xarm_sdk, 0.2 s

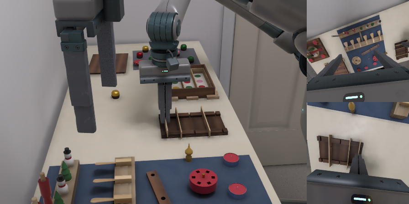R 522 29 30, 0 0 -100, 98 19 0, 2. L 583 433 302, 0 0 -100, 0 -100 0, 128. Base. Camera 438 910 563, 11 -87 -48, -99 -12 -3
right.set_servo_cartesian([522.5, 28.7, 29.9, -179.9, 0.0, 100.7])
right.set_gripper_position(11)
left.set_servo_cartesian([582.9, 432.6, 302.3, 179.9, 0.1, 0.0])
left.set_gripper_position(850)
base.move(0.0, 0.0, 0.0)

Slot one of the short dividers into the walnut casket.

right.set_servo_cartesian([521.4, 20.6, 59.8, -180.2, 0.4, 98.2])
right.set_gripper_position(0)
left.set_servo_cartesian([582.9, 432.4, 302.4, 179.9, 0.1, 0.0])
base.move(-0.2, 0.0, 0.0)
